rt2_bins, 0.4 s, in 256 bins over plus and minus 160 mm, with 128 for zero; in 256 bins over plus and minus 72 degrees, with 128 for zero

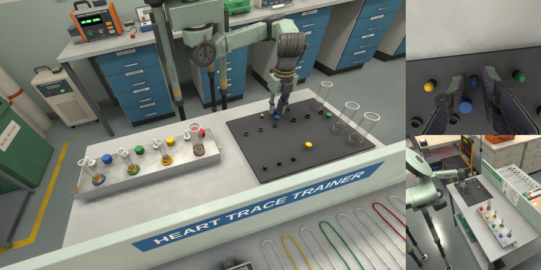R 534 216 37, 0 0 -100, 11 99 0, 25. Base. Camera 1040 -175 521, -69 11 -71, 26 96 -11

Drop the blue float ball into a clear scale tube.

0 128 128 126 128 128 128 202 128 128 128
